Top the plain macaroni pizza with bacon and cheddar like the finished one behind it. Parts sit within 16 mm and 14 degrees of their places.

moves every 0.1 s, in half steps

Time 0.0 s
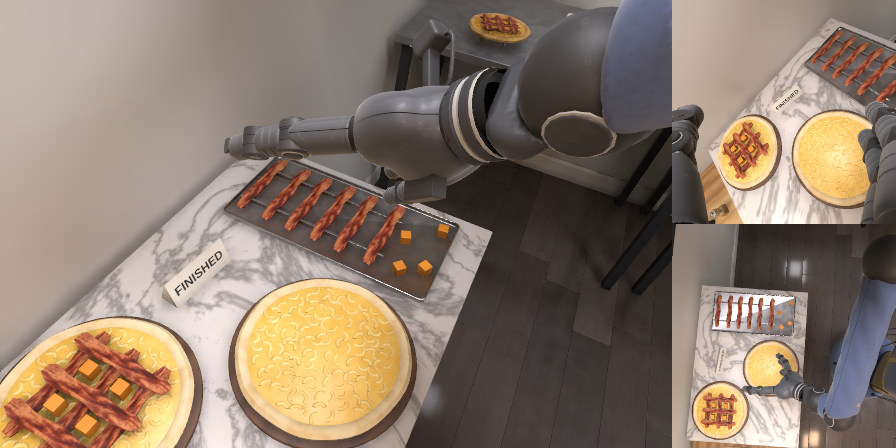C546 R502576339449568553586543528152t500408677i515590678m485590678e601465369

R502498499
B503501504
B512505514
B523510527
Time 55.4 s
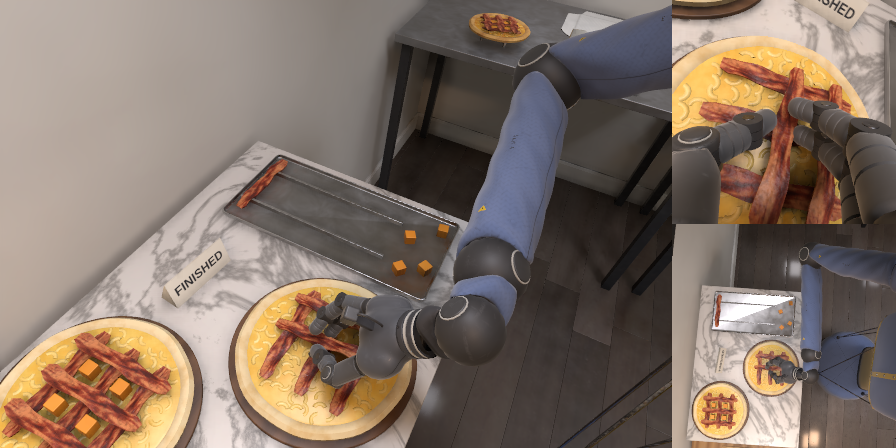C546 R506662340441573535526475593012t500481677i515513677m485519679e598599433

Rt500503499m500494498
R498496496t500501500m500498500
Rt500499500i500501500m500501500
Rt500498500i500503500m500502500
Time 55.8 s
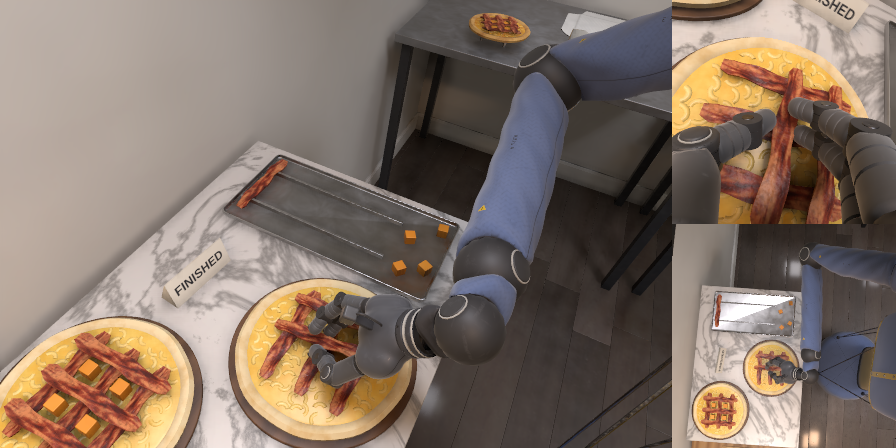C546 R505661340442573535526475593013t500481677i515513677m485520679e598599433

Rt500497499i500504500m500503499
Rt500497500i500504500m500503500
Rt500498500
R502496499t500497500i500506501m500502500
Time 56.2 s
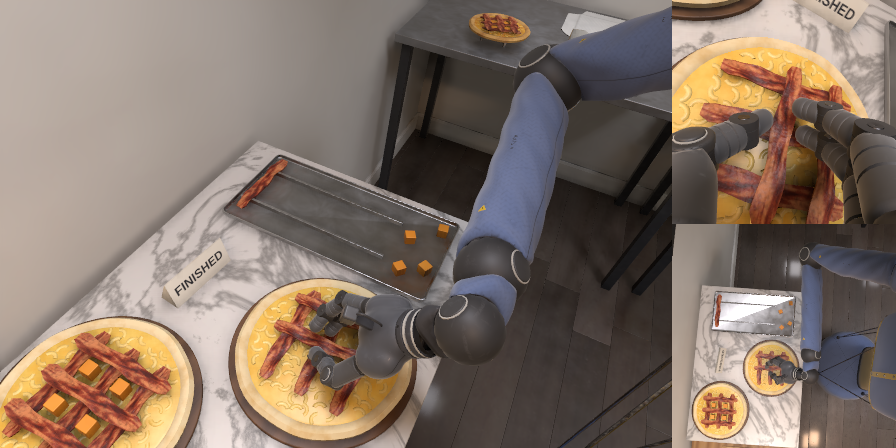C546 R505661340442573535526475593020t500477677i515517677m485523679e598599433

R500478504
R497458512500496500500i500505501m500500499
R489456535501484502500
R482466560502472504500
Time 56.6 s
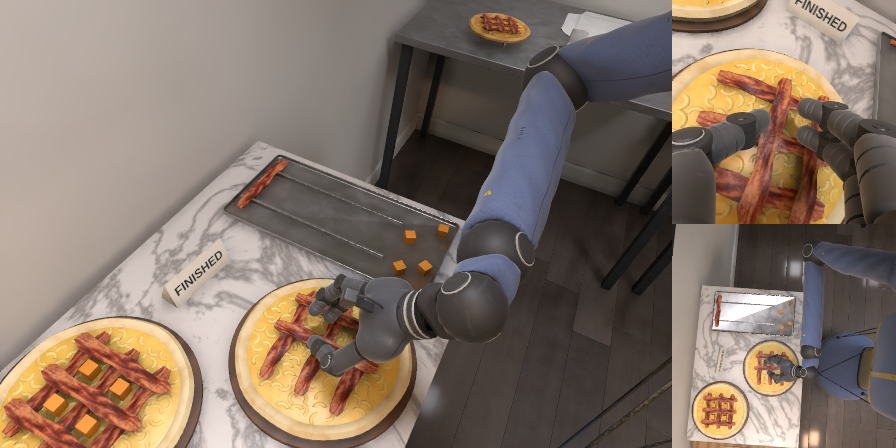C546 R504655344440573532521475595025t500475677i515522678m485524678e605600436

R478476575502466506500
R479486577502466506500i500501500e645532528
R477490578502466506500e636526522
R474492581501464506500e615508520
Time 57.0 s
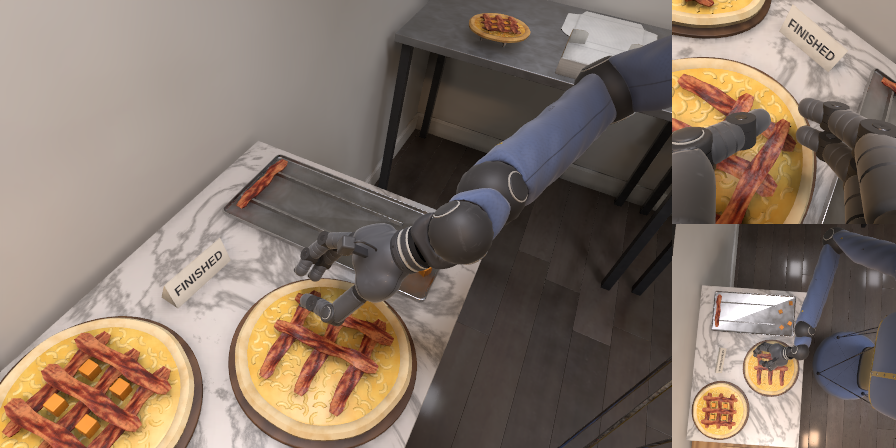C546 R499651360432571517498474597026t500475676i515523678m485524678e634607441

R474494585501462506500e589482535
R475496587501462506500e563454554
R476496585500462504500e544436561
R475496583500462504500e532432558
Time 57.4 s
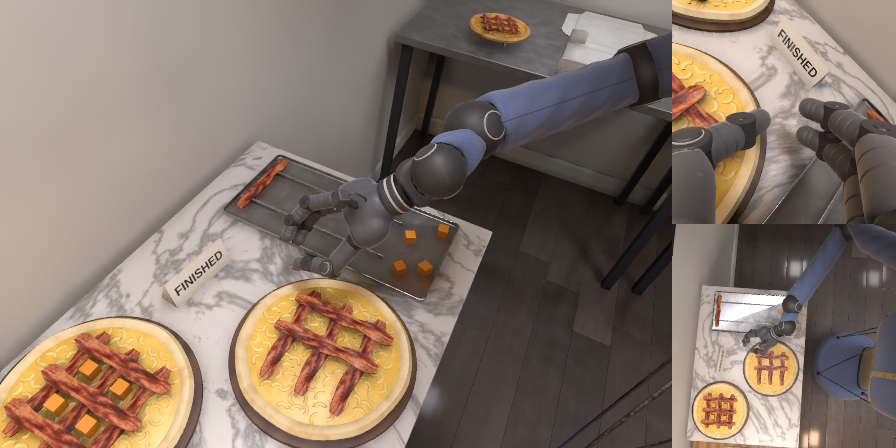C546 R494651378427568498473473592026t500475676i515524678m485524678e648600450

R474496585500462504500e523434553
R476498585498462505500e515440546
R475496583497464503500
R474496585497464503500
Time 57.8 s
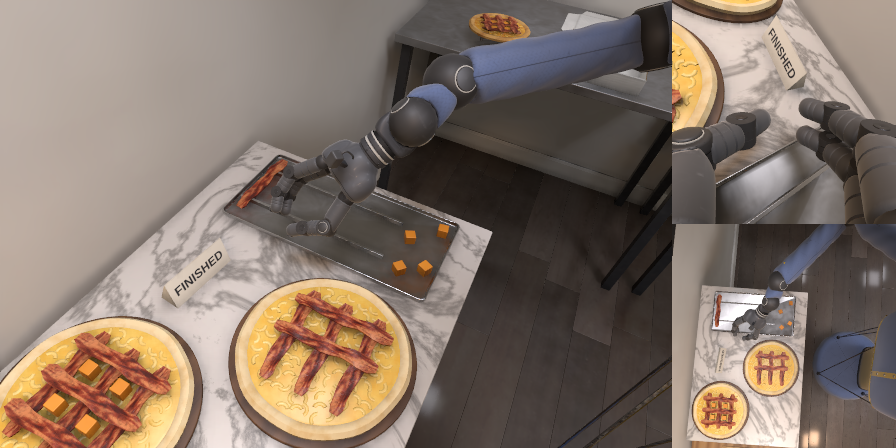C546 R488651396428566478450473582026t500475676i515524678m485524678e651587459

R471498584497462503500
R471500584497462503500
R472500586497464503500e456458519
R473500584499464503500
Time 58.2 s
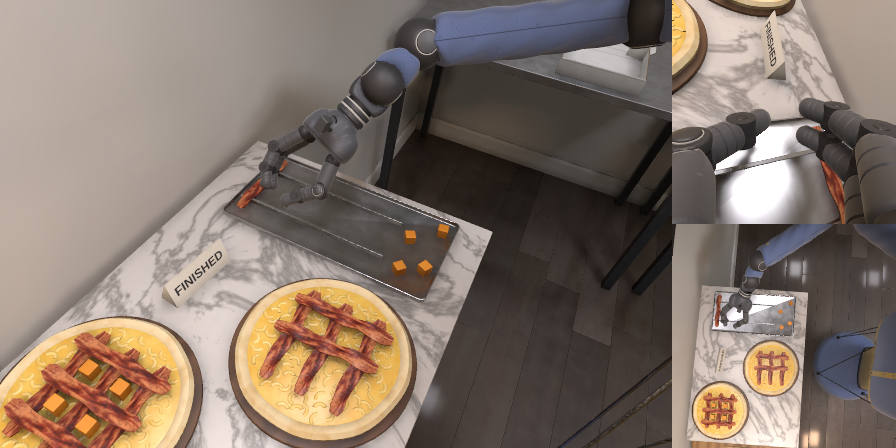C546 R482651415435563457430472566026t500475676i515524678m485524678e645579464

R471500583499464503500
R470504581497464503500
R473508577496466502500
R473512573498466501500
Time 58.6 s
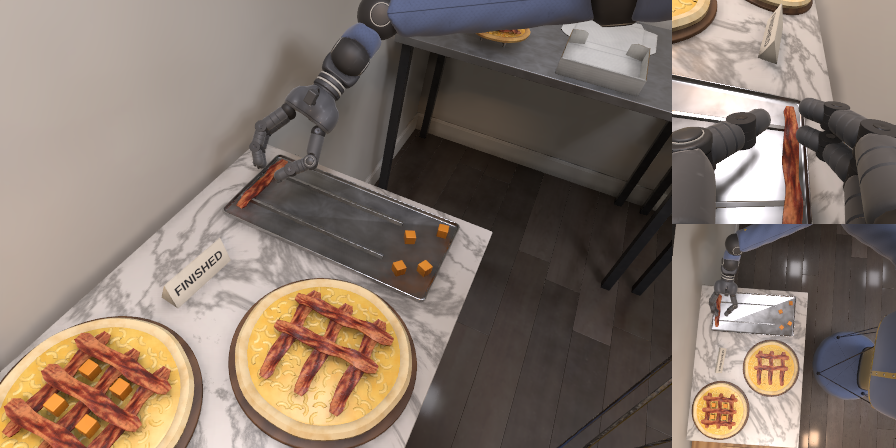C546 R477653433447560440416471546026t500475676i515524678m485524678e628570465

R478518555498472501500
R488526532500478500500
R498522510502486499500
R500508500
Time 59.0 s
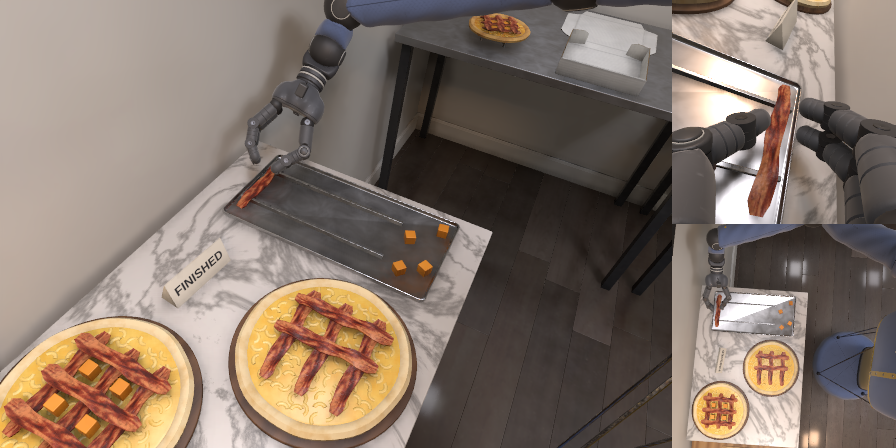C546 R474658442458558431409471531026t500475676i515524678m485524678e608564462

hold
hold
hold
hold
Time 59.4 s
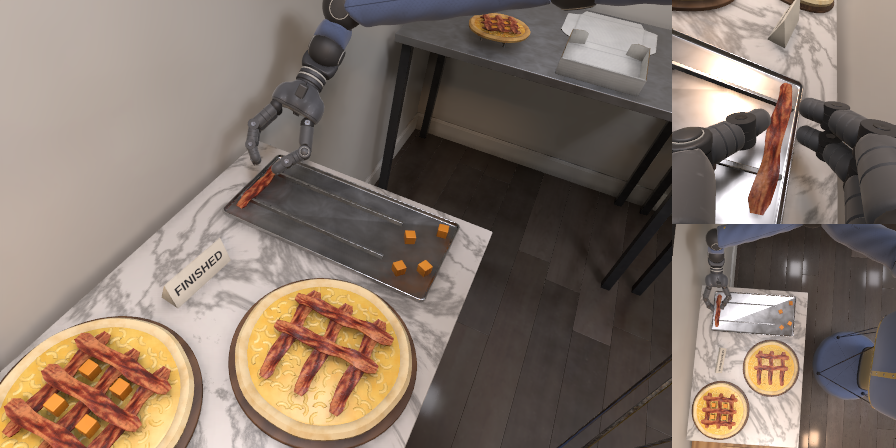C546 R474658442458559431409471531026t500475676i515524678m485524678e607564461

hold
R500496496
R500496496
hold
hold
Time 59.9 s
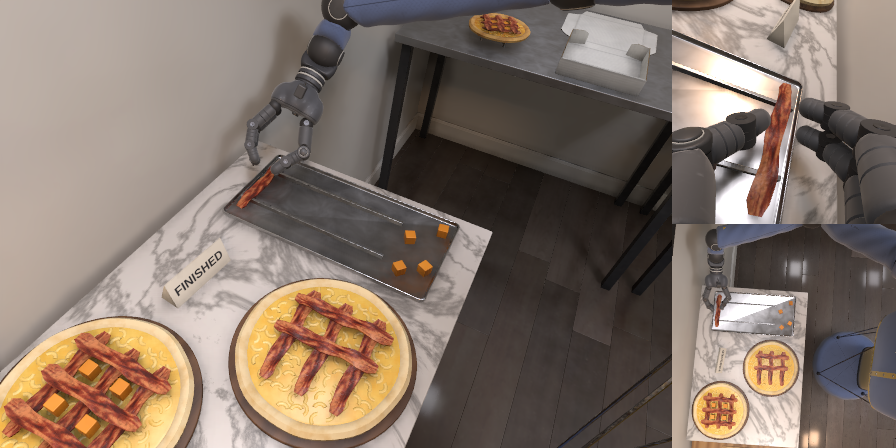C546 R474658441458559431409471531026t500475676i515524678m485524678e607564461

R497508488
R494522481
R495534485500498500500
R497536493
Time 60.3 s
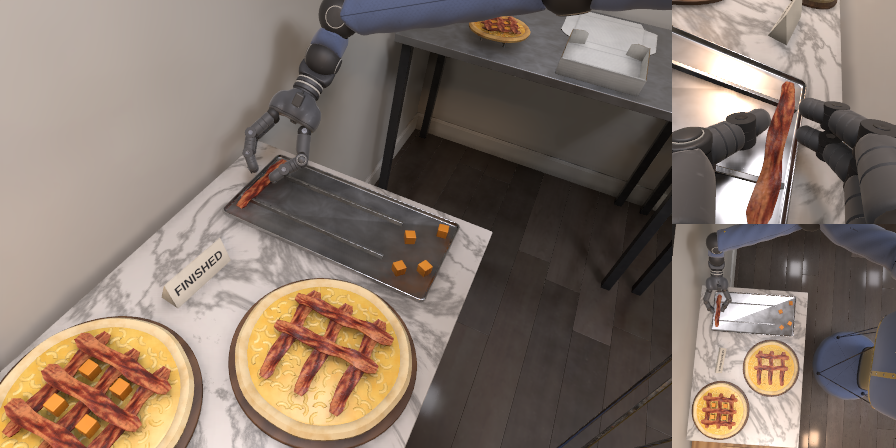C546 R473663439458559431409471530026t500475676i515524678m485524678e604566459

R500530496
R503522497
R503508497
hold
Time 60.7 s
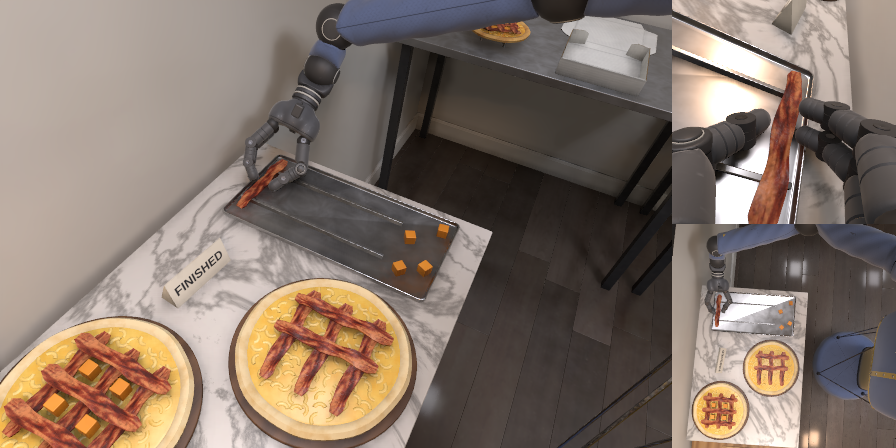C546 R473668439458559430409471530025t500475676i515524678m485523677e602568457

R500500496500500500500
Rm500501501
R500500496t500504500i500496500m500498501
R500502496t500507500i500493500m500495501
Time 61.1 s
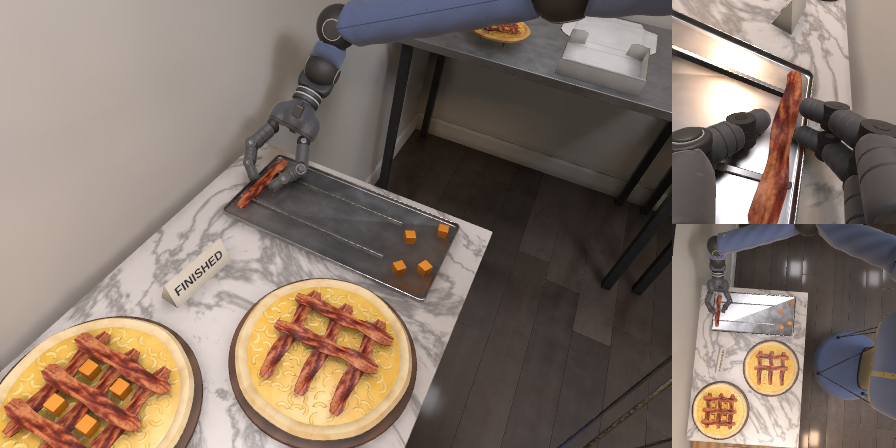C546 R473668439458558430409470530025t500475676i515524678m485522677e602568457

Rt500503499i500497499m500499500
Rt500505498i500496499m500497499
hold
Rt500505499i500497500m500496500
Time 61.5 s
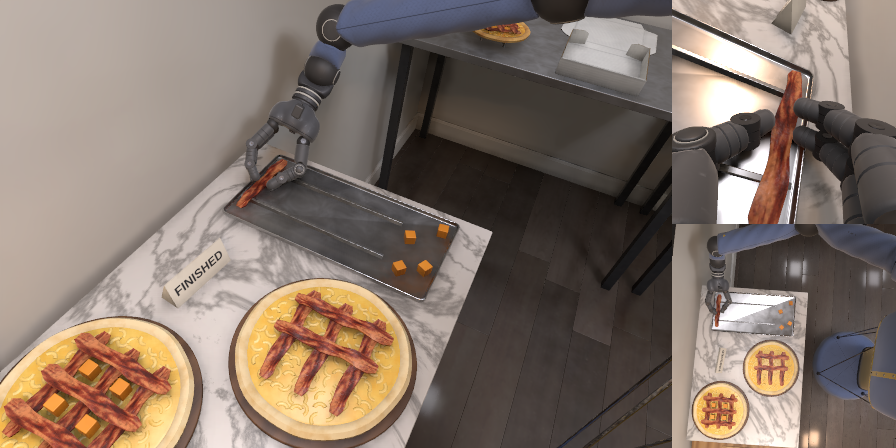C546 R472668439458558430409470530016t500480676i515518677m485520677e602568457

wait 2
Ri500499499m500496499
Rt500504499
Ri500499500m500495499
R502498495
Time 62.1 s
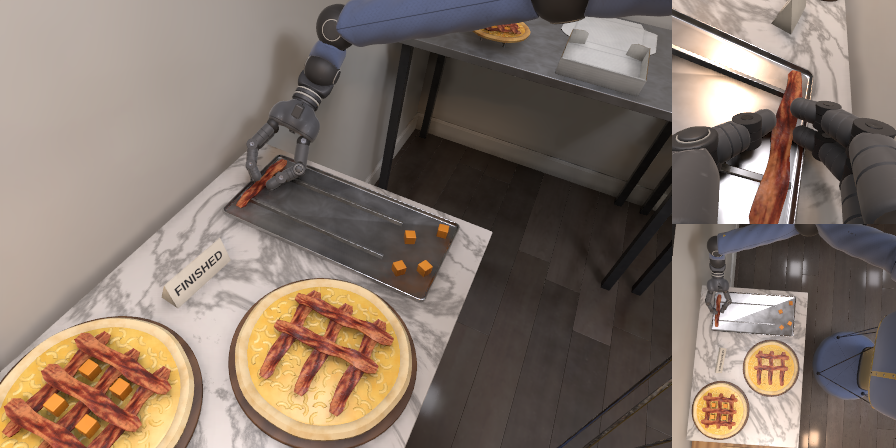C546 R472668439458558431409470530014t500481676i515515677m485519678e602568457

R502476495e502486506
R504452489499504498500e524484520
R509436474502514499500m500494498
R513434459504524498500t500503499
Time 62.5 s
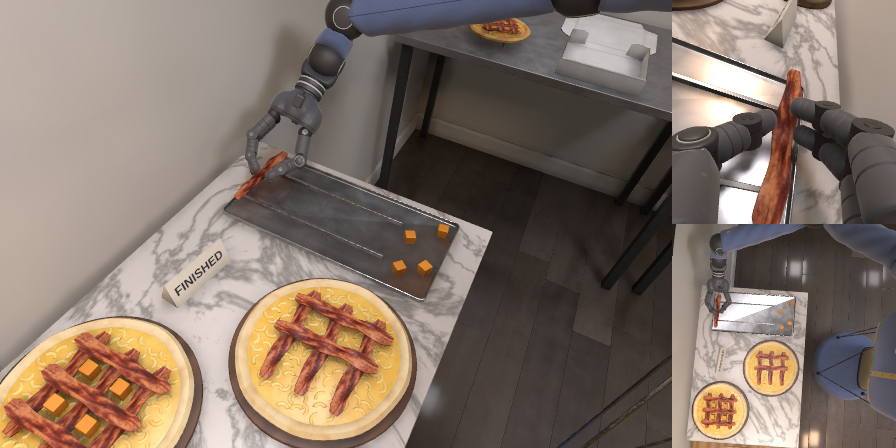C546 R473659436454560434411471536014t500481676i515515677m485520678e611567461

R520442441504530498500t500502500
R522454421502534499500t500503499
R524468405501536497500t500504499i500499500e594542501
R524476400501536497500t500505498m500494498
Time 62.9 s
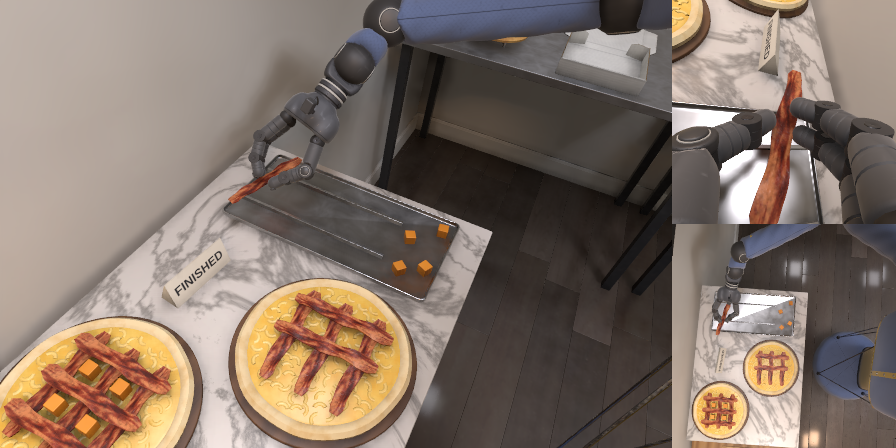C546 R477650419441562449422472556014t500481676i515515677m485520678e634575464

R523484398501536497500t500504499
R526488399502538499500
R525488397502538499500
R527492397501536497500t500503499i500501500e523542477
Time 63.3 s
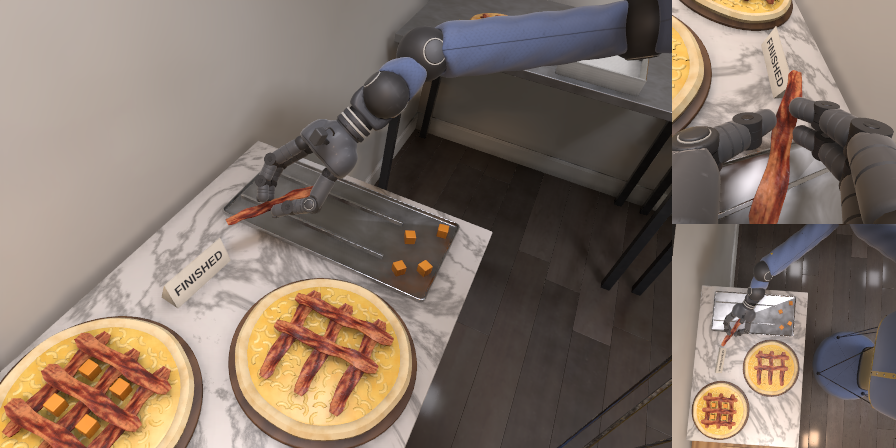C546 R482648398430564468440473575013t500481677i515514677m485520678e645584461

R525494397501536497500t500504499e506542473
R525496397503536497500t500502499m500495498
R524496396503536497500
R523496398500538496500t500503499
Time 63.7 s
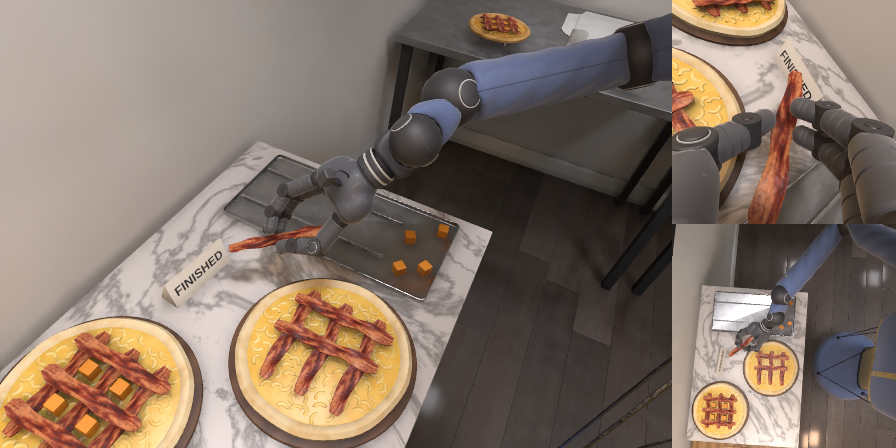C546 R487647377427567489462473589014t500480677i515515677m485519678e644595453

R523498398500538496500t500504499i500499500e467566440
R522498399501536497500t500505498m500494498e462564433
R521500397503536497500e453560431
R521502397502538495500e428536444
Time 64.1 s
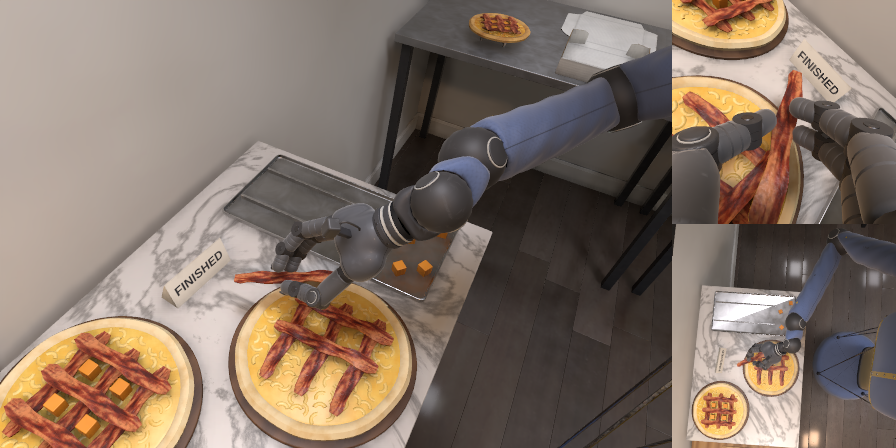C546 R491647359428569506484474595013t500481676i515514677m485519678e635609439

R519502398500538496500
R519502402500534496500
R519506409500534496500
R521512408500534496500
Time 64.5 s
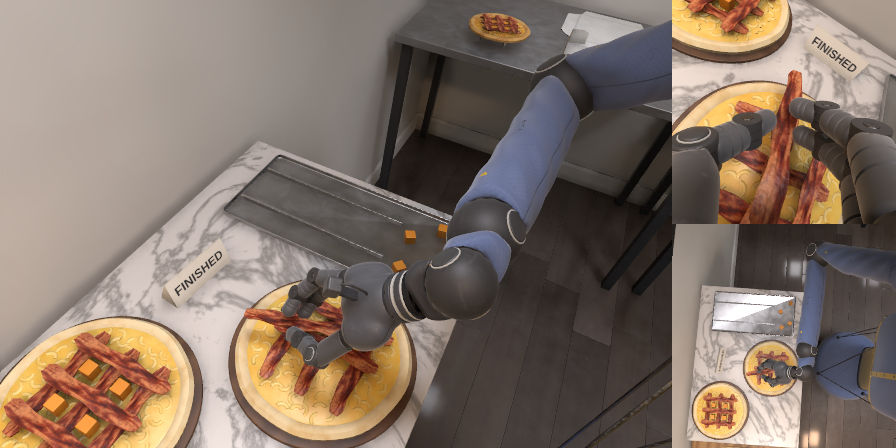C546 R497648337435571526512475596013t500481676i515514677m485519678e607603433

R518518416500532496500e393500429
R510526439500526496500
R505526465500518496500
R503516488499508498500t500503499
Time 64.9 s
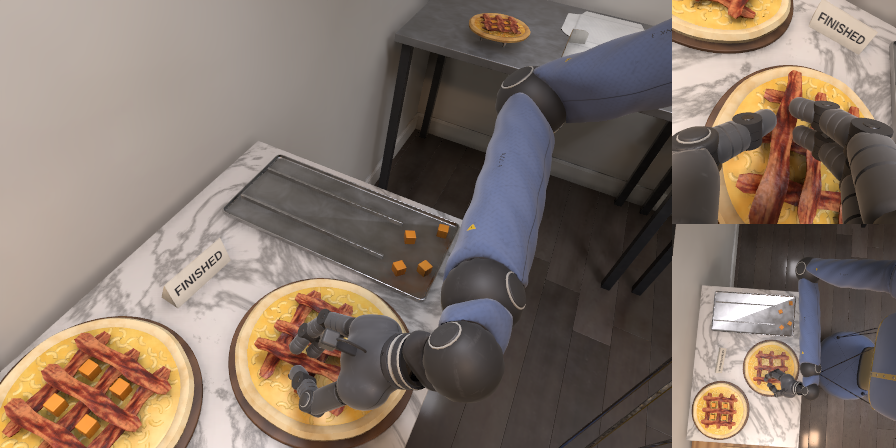C546 R499654326442573537528475593013t500481676i515514677m485519678e589603421

R501504497t500502500i500501500m500495499
hold
hold
R498516496502498499500i500501500
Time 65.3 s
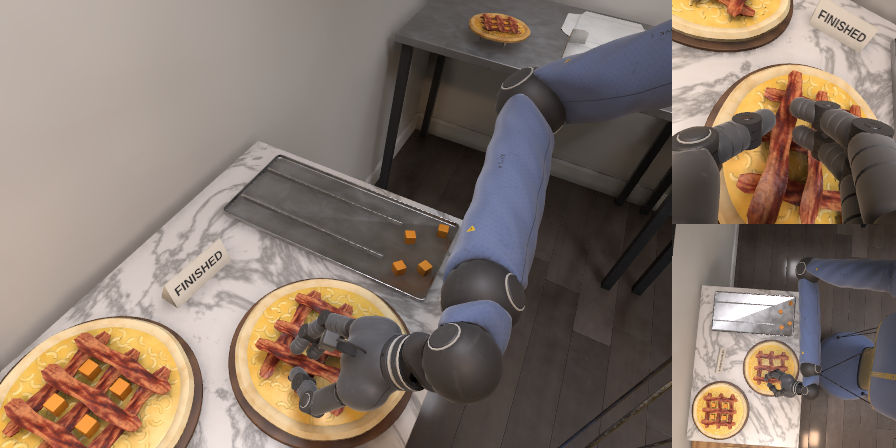C546 R499654327442573536528475593014t500480677i515515677m485519678e589604421

R499534498502496499500
R500536500
R500528500
R501514497e498494505
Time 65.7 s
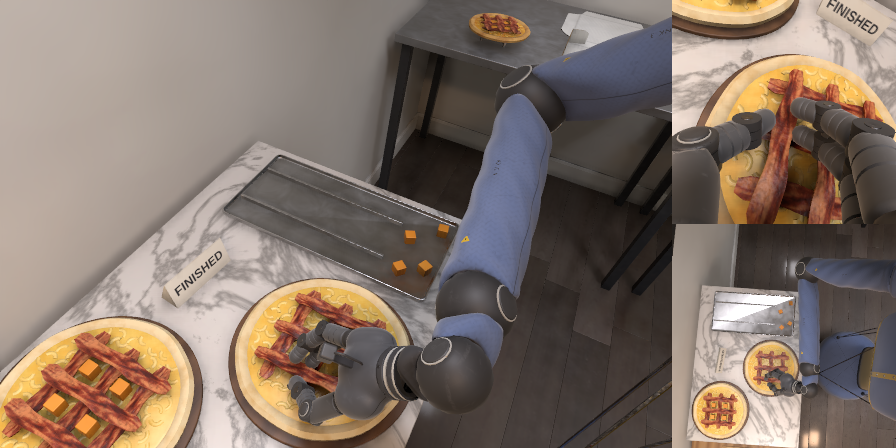C546 R499661327441572536526475593014t500480677i515515677m485519678e589603421

Re500496504
hold
hold
hold
hold
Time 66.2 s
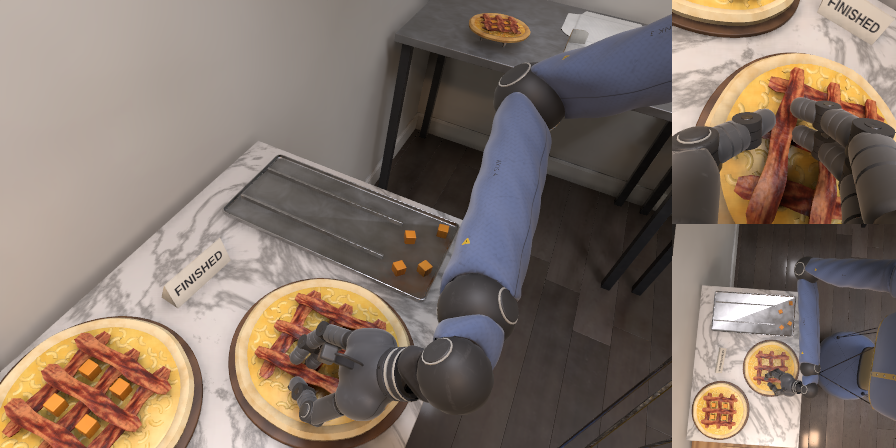C546 R499662327441573536526475593014t500480677i515515677m485519678e588602421

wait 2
R502498499t500501499m500498499
R502496499t500500501m500499500
Rt500498500i500502500m500502500
Rt500497500i500503500m500503500
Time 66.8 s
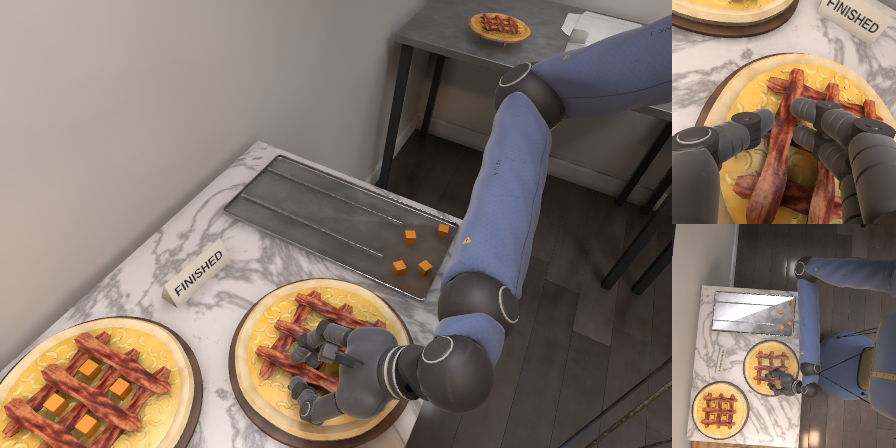C546 R499661327441573536526475593016t500479678i515516677m485520678e588602422

Ri500504500m500503500
hold
Ri500503501m500500499
R501494497t500498500i500504501m500501500
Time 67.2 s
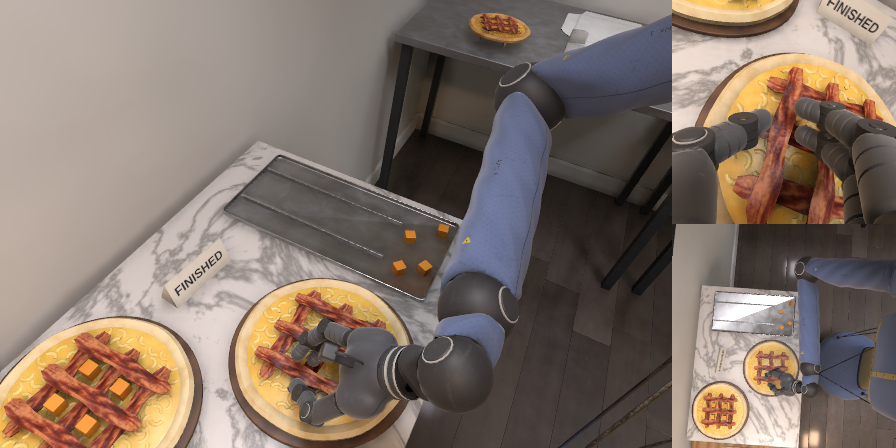C546 R499661327441573536526475593022t500477677i515520678m485522678e588602421

R503474503501498502500
R512454512501494502500m500501500
R530454539501482502500
R549464564502470504500
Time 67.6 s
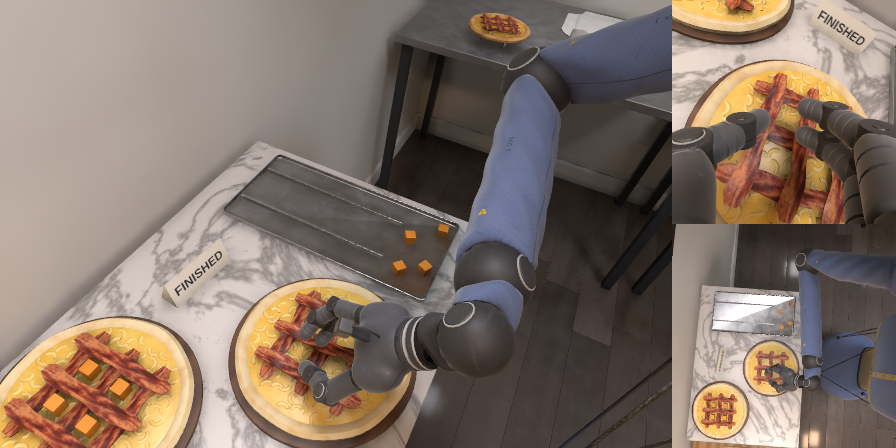C546 R503653333437572531518475595025t500475677i515522678m485523678e592598429

R556476574502466506500t500501499
R553486573502468504500
R548494564501470502500e558406597
R544498555501472502500e548406581
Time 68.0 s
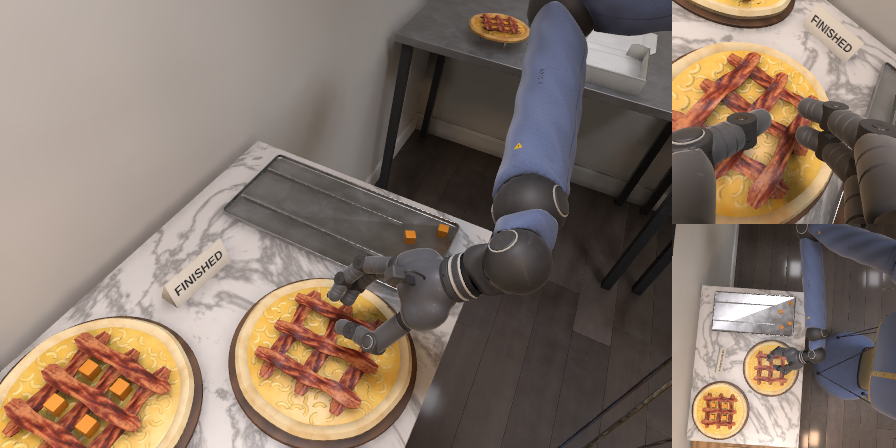C546 R514650348429569516496474596024t500476676i515523678m485523678e602576452

R540498552501476502500e563426569
R545500553501476502500e609466564
R550502561502474504500e628466564
R553502566502472504500e626444563
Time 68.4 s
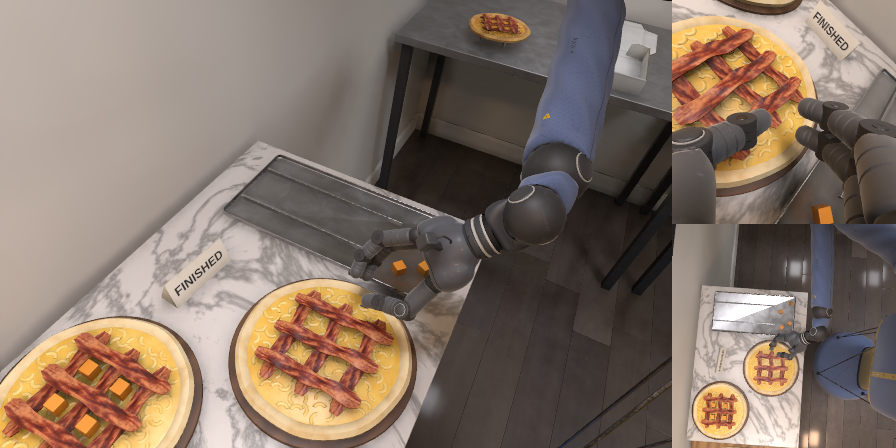C546 R524651361426568503478472594024t500476676i515523678m485523678e620564466

R553502571500468504500e625420561
R555506576500466504500e634412557
R557510580500464504500e634412547
R556518578499464503500e624420533
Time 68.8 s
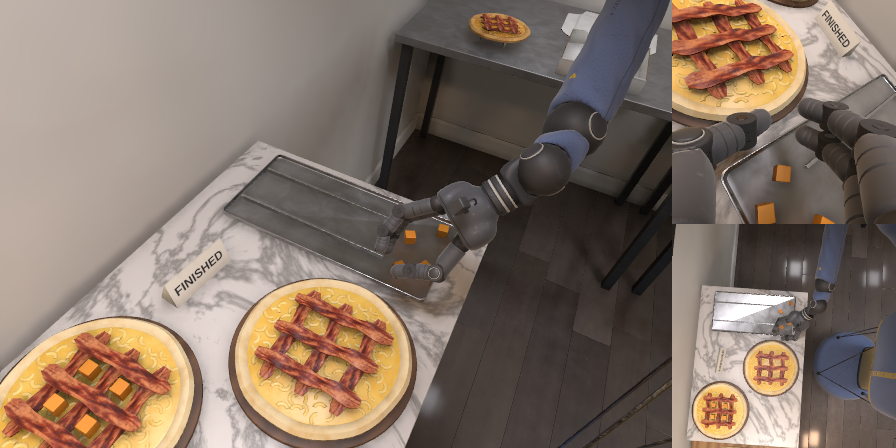C546 R536652377426565484457471585024t500476676i515523678m485523678e647548477

R541528559499470503500e597454517
R523536533498478501500e566494502
R508528514500486500500e534506498
Re515502500
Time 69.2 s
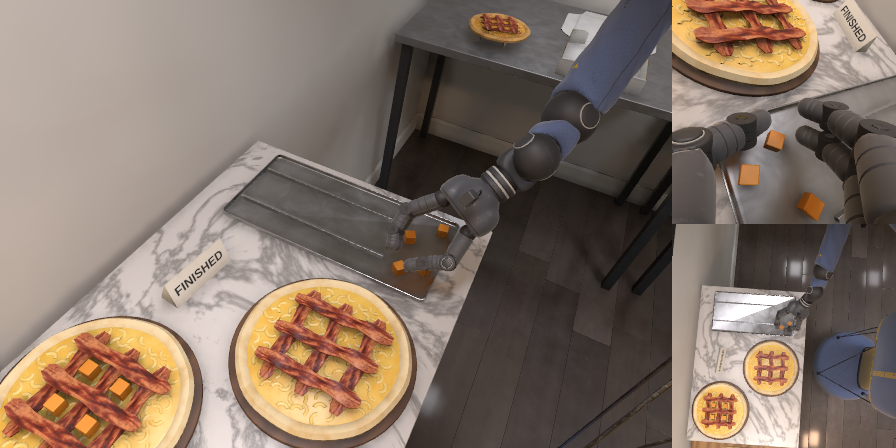C546 R540658383428564474446471579024t500476676i515523678m485523678e661544478

hold
hold
R502518499e513518494
R504538500499502498500e521538489
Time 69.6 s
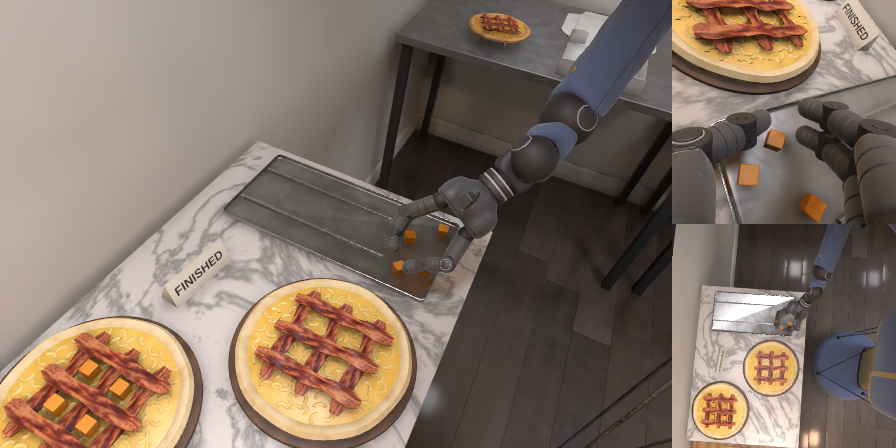C546 R540661384428564473445471579024t500476676i515523678m485523678e662545478

R504544500
R502532499
R499516498
hold
